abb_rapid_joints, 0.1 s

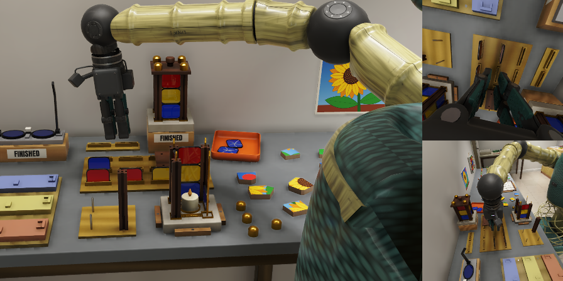R joints 110 -17 72 54 119 89 -15, 752 362 920, -3 -10 -99, 99 -16 -1, 17. Torso joints 480. Base. Camera -481 383 1426, 90 -17 -40, -17 -98 3
MoveAbsJ [110.3,-16.8,72.1,53.7,118.8,89.5,-15.0], vmax, fine, tool0;
g_MoveTo 17.0;
Set_torso [480.3];
Set_base [0.0,0.0,0.0];

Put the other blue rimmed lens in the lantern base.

MoveAbsJ [107.2,-18.8,71.1,50.4,116.3,88.1,-22.2], vmax, fine, tool0;
Set_base [0.1,0.0,0.0];
